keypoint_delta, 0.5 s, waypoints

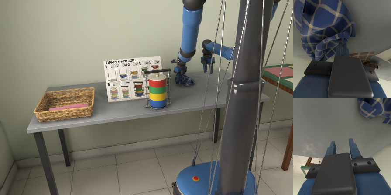R 462 601 1764, 13 98 11, -66 0 75, 44. L 235 677 1806, -10 97 22, -86 3 -52, 2. Base. Camera 715, -2 42 91, 100 4 0

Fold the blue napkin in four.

R500500500 L501498477501503476497501494 B500500500
